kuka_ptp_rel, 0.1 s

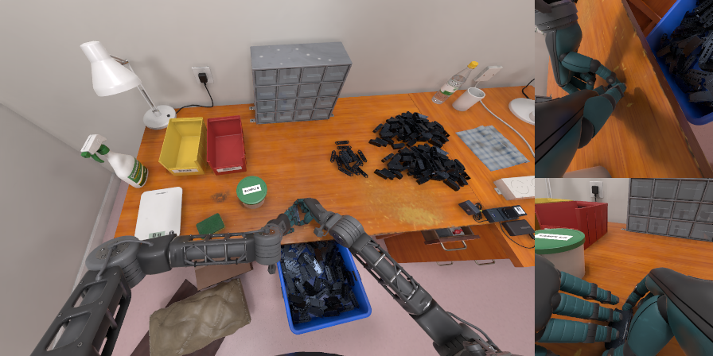R joints -19 36 -17 124 24 -44 45, 404 -156 765, 6 50 -86, 100 -6 4, 40, tips 18 8 124, 16 79 126, 6 45 65, -10 42 57. L joints 51 21 -95 114 17 -77 17, 370 -46 779, 37 36 -86, -33 91 24, 29, tips 55 -104 74, 25 -145 94, 4 -152 104, -17 -145 98. Torso joints 329. Base. Head -9 63. Camera 223 -10 1473, 45 -7 -89, -15 -99 0

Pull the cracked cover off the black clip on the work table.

R: GRIP(24.4)
L: PTP_REL {A1 -0.62, A2 0.82, A3 -0.05, A4 0.15, A5 -0.95, A6 1.50, A7 0.62}
L: GRIP(15.0)
L: SET_index({index_x 1.1, index_y 0.3, index_z 0.6})
L: SET_middle({middle_x -0.1, middle_y -0.3, middle_z -0.9})
